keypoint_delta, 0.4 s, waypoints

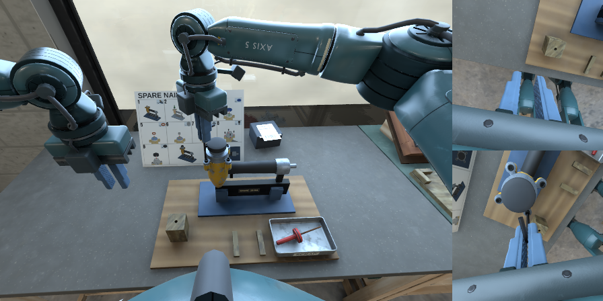R -51 278 358, 0 100 -1, 66 -1 -75, 4. L -218 304 242, 1 100 1, 100 -1 4, 19. Base. Head -3 42. Camera 592, 0 67 74, 100 0 0

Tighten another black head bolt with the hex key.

R499500501496499481503499519 L500500500 B500500500
